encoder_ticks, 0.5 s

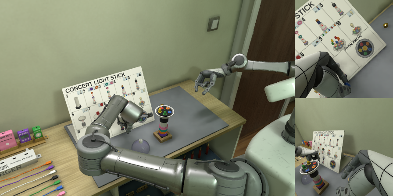R joints 52 81 -57 101 -51 36 -172, 591 -217 214, -20 68 -71, 96 27 0, 11, tips 15 31 134, 16 71 135, 7 47 80, -11 43 71. L joints 74 54 -75 90 -121 51 -131, 703 149 64, 4 -1 -100, -97 24 -4, 0, tips 17 -38 134, 18 -62 135, 7 -47 74, -11 -43 66. Torso joints 645. Base. Camera -137 686 986, 64 -50 -59, -60 -80 3
2639,2967,1396,3195,1464,2462,93,11,15,31,134,16,71,135,7,47,80,-11,43,71,2887,2667,1189,3074,668,2631,556,0,17,-38,134,18,-62,135,7,-47,74,-11,-43,66,645,0,0,2048

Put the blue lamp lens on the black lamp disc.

2639,2967,1396,3195,1464,2461,93,11,16,31,134,16,70,135,6,47,79,-11,44,71,2987,2712,1229,3103,786,2724,507,0,17,-49,130,19,-51,132,7,-48,68,-11,-45,61,645,0,0,2048
